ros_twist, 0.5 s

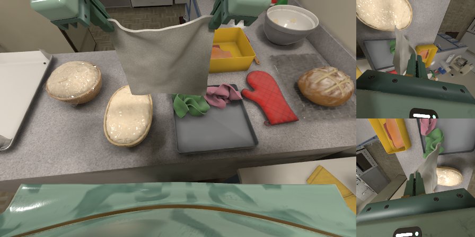R 426 -73 385, 49 17 -85, -86 -3 -50, 3. L 419 143 383, 49 -15 -86, 87 3 49, 3. Base. Head 0 60. Camera 105 0 548, 50 0 -87, 0 -100 0

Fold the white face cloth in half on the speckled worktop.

right_twist: {linear: {x: 0.001, y: 0.002, z: -0.001}, angular: {x: 0.00, y: 0.00, z: 0.00}}
right_gripper: {position: 0.003}
left_twist: {linear: {x: 0.000, y: 0.000, z: 0.000}, angular: {x: 0.00, y: 0.00, z: 0.00}}
left_gripper: {position: 0.005}
cmd_vel: {linear: {x: 0.000, y: 0.000}, angular: {z: 0.000}}
head: {pan: 0.00, tilt: 0.00}
